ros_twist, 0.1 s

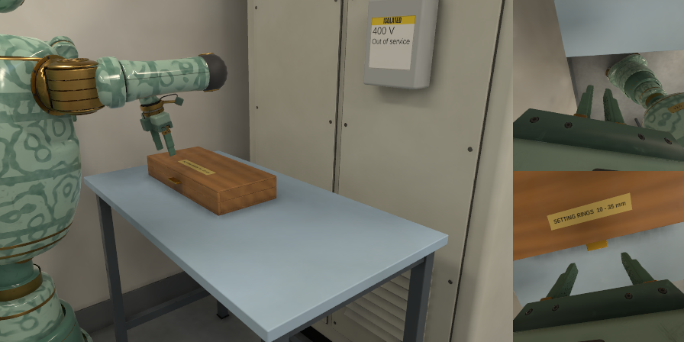R 468 -149 159, 20 -11 -97, -50 -87 0, 80. L 421 171 248, -1 0 -100, -73 -69 1, 20. Base. Camera -598 -907 489, 88 37 -30, 38 -92 -1

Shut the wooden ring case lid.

finished: true
